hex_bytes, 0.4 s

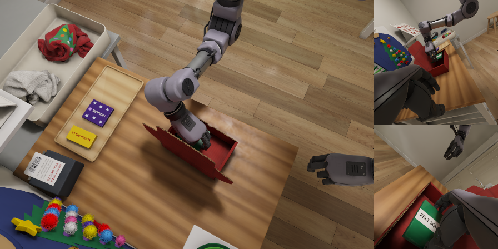R -5 811 245, -5 99 -13, 83 -4 -56, 84, tips 13 -9 123, 24 89 125, 5 90 125, -12 43 56, -28 40 51. L 358 737 129, -14 99 2, 97 14 -18, 31, tips 15 -23 125, 23 -70 125, 5 -70 125, -11 -40 66, -27 -38 59. Base. Camera 890, -3 94 34, 100 3 0

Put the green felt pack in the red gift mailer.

855804A987FA8017F846B800800800800800800800800800800800800800800800800800800800800800ABF800800800800800800800800800800800800800800800800800800
